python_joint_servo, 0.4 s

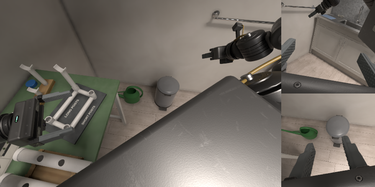R joints 27 121 -68 140 -11 -32 -59, 325 -573 238, 61 -23 -76, -35 -94 0, 48. L joints 32 38 -26 133 -55 23 -109, 339 57 333, -22 -97 -7, -98 22 5, 110. Torso joints 832. Base. Head -33 59. Camera 108 -38 662, 44 -28 -85, -54 -84 0
right.servo_j([0.469, 2.119, -1.188, 2.440, -0.185, -0.554, -1.028])
right.gripper.move(0.048)
left.servo_j([0.566, 0.671, -0.448, 2.329, -0.955, 0.405, -1.895])
left.gripper.move(0.110)
torso.move(0.832)
base.move(0.000, 0.000, 0.000)
head.move(-0.571, 1.023)

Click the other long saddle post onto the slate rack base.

right.servo_j([0.471, 2.121, -1.191, 2.442, -0.182, -0.555, -1.031])
left.servo_j([0.565, 0.673, -0.446, 2.333, -0.954, 0.406, -1.893])
base.move(0.056, 0.006, 0.237)
